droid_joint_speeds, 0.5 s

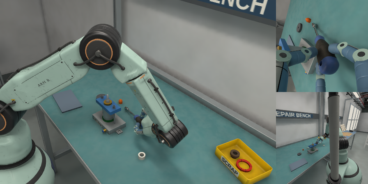R joints 43 45 98 58 80 27, 424 -158 933, 28 82 -50, -16 -47 -87, 27, tips 0 -18 144, 22 9 145, -22 8 145. Torso joints 278. Base. Camera -123 -710 1591, 57 61 -55, 74 -67 3

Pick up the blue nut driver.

[-0.05, -0.21, 0.09, 0.02, 0.04, 0.12, 0.91, 0.000, 0.000, 0.001, 0.000, 0.000, 0.000, 0.000, 0.000, 0.000, 0.000, 0.000, 0.000, 0.000]
